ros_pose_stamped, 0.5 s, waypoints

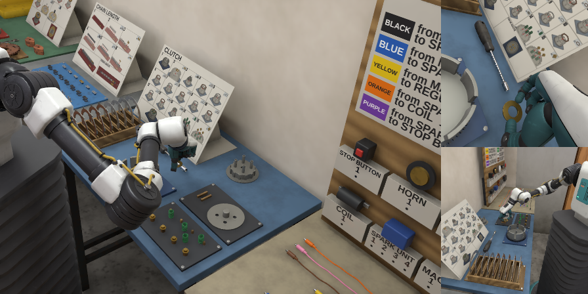R 383 -357 951, 0 -1 -100, 97 22 0, 18, tips 17 24 107, 17 67 108, 6 45 62, -10 43 56, -22 42 51. Base. Camera -671 -935 1852, 76 32 -57, 43 -90 7
pose: {position: {x: 0.3829, y: -0.3571, z: 0.9505}, orientation: {x: 0.623, y: 0.782, z: -0.003, w: 0.001}}
gripper: {position: 0.0175}
thumb: {thumb_x: 0.0167, thumb_y: 0.0237, thumb_z: 0.1074}
index: {index_x: 0.0171, index_y: 0.0671, index_z: 0.1083}
middle: {middle_x: 0.0061, middle_y: 0.0453, middle_z: 0.0623}
ring: {ring_x: -0.0099, ring_y: 0.0435, ring_z: 0.0555}
little: {little_x: -0.0220, little_y: 0.0420, little_z: 0.0508}
base: {forward: 0.0000, left: 0.0000, turn_left: 0.000}

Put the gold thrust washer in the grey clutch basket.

pose: {position: {x: 0.3526, y: -0.2896, z: 0.9549}, orientation: {x: 0.383, y: 0.924, z: -0.001, w: 0.000}}
gripper: {position: 0.0021}
thumb: {thumb_x: 0.0163, thumb_y: 0.0346, thumb_z: 0.1024}
index: {index_x: 0.0192, index_y: 0.0550, index_z: 0.1030}
middle: {middle_x: 0.0061, middle_y: 0.0444, middle_z: 0.0628}
ring: {ring_x: -0.0100, ring_y: 0.0437, ring_z: 0.0553}
little: {little_x: -0.0216, little_y: 0.0420, little_z: 0.0508}
base: {forward: 0.0000, left: 0.0001, turn_left: 0.000}
